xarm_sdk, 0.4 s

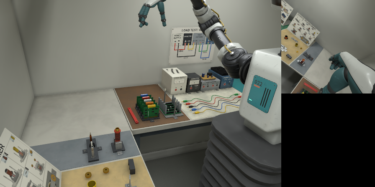R 274 -462 573, 0 0 -100, 100 0 0, 86, tips 15 -12 123, 18 105 124, 5 73 118, -12 84 122, -27 93 107. Base. Camera 679 419 705, -33 -83 -45, -93 36 3
arm.set_servo_cartesian([274.0, -461.7, 573.1, 179.9, -0.1, 90.0])
arm.set_gripper_position(763)
arm.move_thumb(15.0, -12.0, 123.1)
arm.move_index(18.3, 105.5, 124.1)
arm.move_middle(4.6, 73.0, 118.5)
arm.move_ring(-12.4, 83.6, 121.8)
arm.move_little(-27.1, 92.6, 107.5)
base.move(0.0, 0.0, 0.0)

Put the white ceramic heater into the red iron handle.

arm.set_servo_cartesian([273.9, -461.8, 573.2, 180.0, 0.0, 90.0])
arm.set_gripper_position(636)
arm.move_thumb(14.9, -12.0, 123.1)
arm.move_index(15.0, 105.7, 124.2)
arm.move_middle(5.6, 44.0, 78.5)
arm.move_ring(-9.8, 39.2, 70.4)
arm.move_little(-20.8, 39.3, 61.2)
base.move(0.0, -0.1, 0.0)
